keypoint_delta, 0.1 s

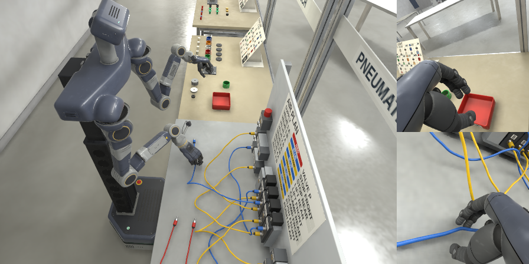R 3 1109 814, 5 99 11, 84 2 -54, 31, tips 15 24 124, 24 70 126, 6 70 125, -10 40 66, -22 39 60. L 69 879 1294, 31 94 -10, -80 21 -56, 27, tips 15 -26 124, 23 -68 125, 6 -68 126, -10 -41 66, -22 -39 60. Base. Camera 1981, 2 74 68, 100 -2 0

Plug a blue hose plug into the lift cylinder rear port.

R497472501t500501500i500500500m500500500r500500500l500500500 B500500500
